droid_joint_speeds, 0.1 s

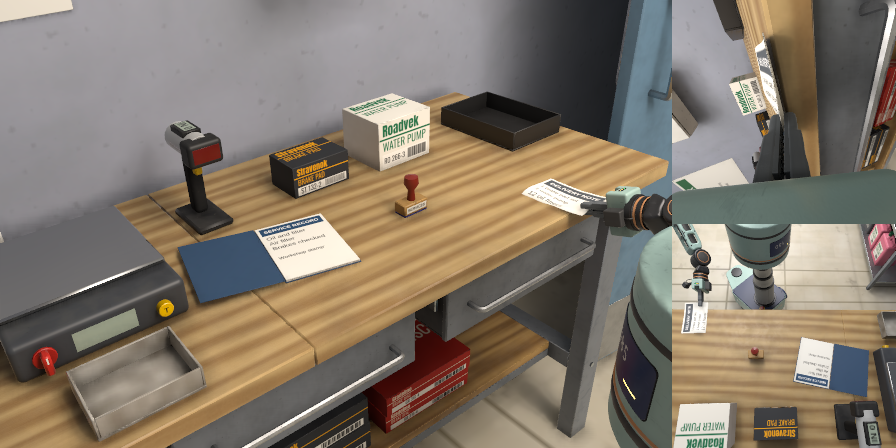R joints 147 94 46 120 -54 -30 37, 143 -510 2, 68 -66 -31, -22 22 -95, 2. Torso joints 271. Camera 422 700 668, 16 -85 -51, -99 -15 -6

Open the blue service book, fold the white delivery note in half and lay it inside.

[0.00, -0.10, 0.03, 0.08, 0.09, -0.02, -0.01, 1.00, 0.000]
